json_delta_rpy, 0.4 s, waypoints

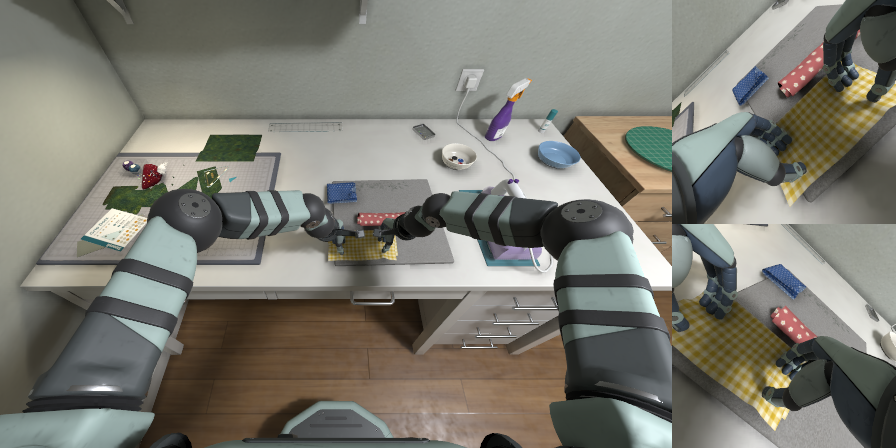R 578 -136 149, -18 20 -96, 98 3 -18, 30, tips 13 18 104, 18 61 105, 4 59 105, -10 60 102. L 571 -16 150, -20 -21 -96, -98 4 19, 29, tips 13 -18 105, 17 -60 105, 3 -59 105, -10 -60 102. Base. Head 0 52. Camera 130 -1 819, 61 0 -79, 0 -100 0

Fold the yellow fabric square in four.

{"right": {"position": {"x": 6.1, "y": -0.9, "z": -2.7}, "rotation": {"roll": 0.1, "pitch": 0.1, "yaw": 0.0}, "grip": 0.39, "thumb": {"thumb_x": 0.2, "thumb_y": 0.1, "thumb_z": 0.0}, "index": {"index_x": -0.5, "index_y": -0.4, "index_z": 0.0}, "middle": {"middle_x": 0.0, "middle_y": 4.0, "middle_z": 1.0}, "ring": {"ring_x": -0.3, "ring_y": 1.8, "ring_z": 0.6}}, "left": {"position": {"x": 4.4, "y": -1.0, "z": -1.8}, "grip": 0.38, "thumb": {"thumb_x": -0.2, "thumb_y": 0.6, "thumb_z": 0.0}, "index": {"index_x": 0.0, "index_y": 0.1, "index_z": 0.0}, "middle": {"middle_x": 0.0, "middle_y": -4.0, "middle_z": 1.0}, "ring": {"ring_x": -0.6, "ring_y": -2.8, "ring_z": 1.1}}, "base": {"forward": 0.2, "left": -0.1, "turn_left": 0.0}}
